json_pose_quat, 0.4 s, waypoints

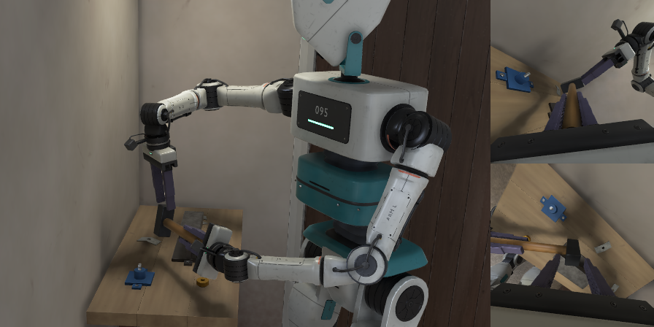R 389 -372 916, -14 1 -99, 0 -100 -1, 60. L 395 -225 871, 0 -100 -7, -39 -7 92, 25. Base. Camera 1114 1181 1533, -52 -81 -28, -85 53 4
{"right": {"position": [0.389, -0.372, 0.916], "rotation": [0.003, -0.998, 0.002, 0.069], "gripper": 0.060}, "left": {"position": [0.395, -0.225, 0.871], "rotation": [0.668, 0.717, -0.145, 0.136], "gripper": 0.025}, "base": [0.000, 0.000, 0.000]}

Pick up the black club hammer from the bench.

{"right": {"position": [0.388, -0.373, 0.922], "rotation": [0.001, -0.997, 0.004, 0.072]}, "left": {"position": [0.395, -0.225, 0.885], "rotation": [0.693, 0.691, -0.149, 0.142], "gripper": 0.000}}
